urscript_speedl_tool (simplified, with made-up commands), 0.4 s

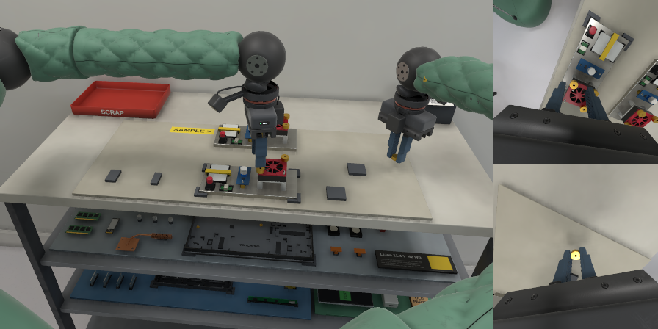R 350 523 785, 0 100 1, 55 1 -84, 16. L 27 467 698, 0 100 0, -12 0 99, 38. Camera 569, 0 58 82, 100 -1 0

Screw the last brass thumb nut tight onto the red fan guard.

right: speedl(in_tool([-0.200, -0.056, -0.080, 0.01, 0.00, -1.00]), a=5)
right: rq_move(237)
left: speedl(in_tool([0.097, 0.055, -0.065, -0.01, 0.00, -1.65]), a=5)
left: rq_move(167)
